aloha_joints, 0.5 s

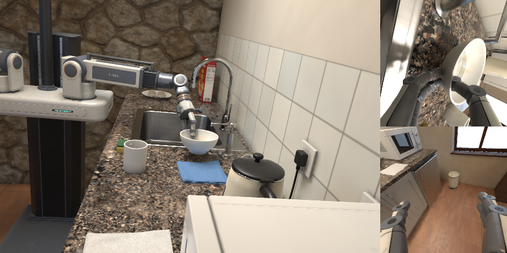R joints 14 96 4 44 -51 39, 653 -183 176, 79 36 -50, 40 -92 -3, 126, tips 0 -75 146, 12 74 147, -12 74 147. L joints 77 89 38 40 -68 112, 313 670 73, 66 21 -72, 68 21 70, 0, tips 0 8 145, 12 -7 146, -12 -7 146. Torso joints 656. Camera 1507 500 511, -94 13 -32, 9 99 11
[1.349, 1.554, 0.038, 0.702, -1.195, 1.952, 0.00, 0.000, 0.008, 0.145, 0.012, -0.007, 0.146, -0.012, -0.007, 0.146, 0.244, 1.670, 0.004, 0.765, -0.895, 0.686, 1.00, 0.000, -0.075, 0.146, 0.012, 0.074, 0.147, -0.012, 0.074, 0.147, 0.656]

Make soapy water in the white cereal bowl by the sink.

[1.446, 1.552, 0.047, 0.733, -1.254, 1.870, 0.00, 0.000, -0.023, 0.122, 0.012, 0.018, 0.132, -0.012, 0.019, 0.131, 0.245, 1.670, 0.004, 0.765, -0.895, 0.686, 1.00, 0.000, -0.075, 0.146, 0.012, 0.074, 0.147, -0.012, 0.074, 0.147, 0.657]
